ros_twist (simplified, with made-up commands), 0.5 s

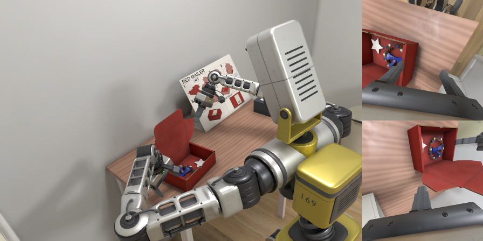R 563 -9 154, 0 61 -79, -35 74 57, 0. L 388 275 66, 10 -30 -95, -26 91 -32, 90. Base. Camera -343 607 843, 73 -43 -53, -57 -81 -12

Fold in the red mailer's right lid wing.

right_twist: {linear: {x: -0.023, y: 0.016, z: 0.000}, angular: {x: 0.00, y: 0.00, z: 0.00}}
right_gripper: {position: 0.000}
left_twist: {linear: {x: 0.000, y: 0.000, z: 0.000}, angular: {x: 0.00, y: 0.00, z: 0.00}}
left_gripper: {position: 0.089}
cmd_vel: {linear: {x: 0.000, y: 0.000}, angular: {z: 0.000}}
